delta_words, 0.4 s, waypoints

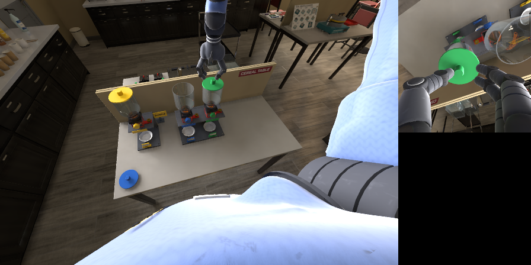R 61 426 656, 1 99 16, -97 -3 23, 47, tips 0 -35 176, 15 34 178, -15 34 177. Base. Head -15 56. Camera 930, 0 83 56, 100 0 0

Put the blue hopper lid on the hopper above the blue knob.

R left 123 down 14 near 87 tipnear 1 open 2t500500500i500501500m500501500 B500500500
